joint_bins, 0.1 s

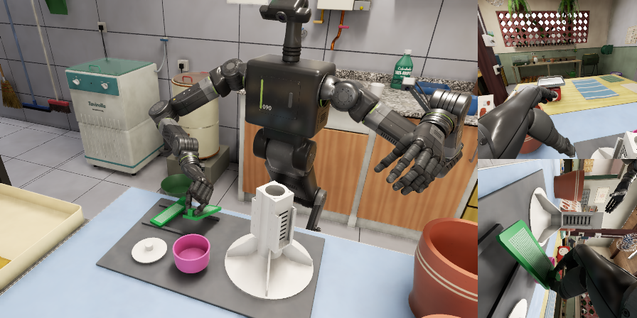R joints 50 43 -69 110 -137 26 142, 503 -43 116, 77 16 -62, -9 99 15, 5, tips 15 32 124, 16 60 125, 7 45 62, -10 42 56, -22 41 51. L joints 10 65 31 112 77 -70 40, 448 432 379, 46 -48 -75, -88 -35 -32, 96, tips 15 12 123, 21 -106 124, 4 -106 125, -13 -107 122, -28 -104 102. Torso joints 367. Camera 1085 477 712, -74 -47 -48, -54 84 2

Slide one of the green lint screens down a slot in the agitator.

130 130 126 130 133 119 121 0 128 128 128 128 128 128 128 128 128 128 128 128 128 128 128 128 128 128 128 128 128 128 255 128 128 128 128 128 128 128 128 128 128 128 128 128 128 128 128
